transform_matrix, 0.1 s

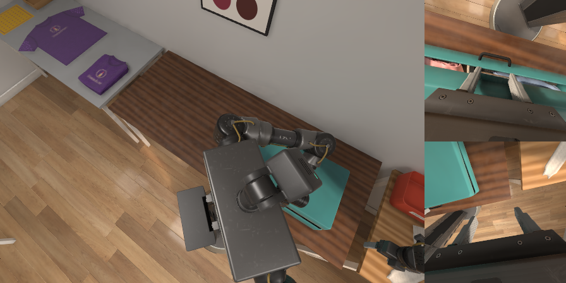R 545 -293 363, 1 0 -100, 66 -75 1, 81. L 274 14 139, 2 3 -100, -67 74 0, 60. Base. Camera -48 -41 1261, 7 39 -92, 97 -24 -3
right matrix: 0.751 0.661 0.007 0.545 0.661 -0.751 -0.002 -0.293 0.004 0.006 -1.000 0.363; gripper: 0.081
left matrix: -0.742 -0.670 0.024 0.274 -0.669 0.742 0.026 0.014 -0.036 0.003 -0.999 0.139; gripper: 0.060
base: 0.000 0.000 0.000

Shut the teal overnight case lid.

right matrix: 0.751 0.661 0.005 0.545 0.661 -0.751 -0.002 -0.293 0.002 0.005 -1.000 0.362; gripper: 0.082
left matrix: -0.747 -0.664 0.021 0.274 -0.664 0.747 0.021 0.013 -0.030 0.001 -1.000 0.126; gripper: 0.050
